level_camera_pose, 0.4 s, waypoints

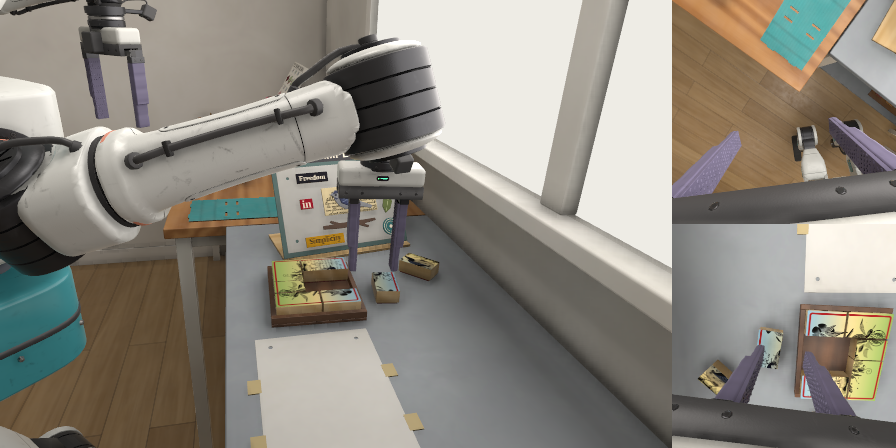R 71 357 686, -2 100 0, -100 -2 -7, 57. L -428 178 948, 0 100 0, 83 0 -56, 128. Base. Camera 422, 1 39 92, 100 -3 0
R518589421498600500400498493057 L393544487500600500583500444128 B500500500

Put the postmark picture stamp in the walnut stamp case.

R524591423500600500400500495057
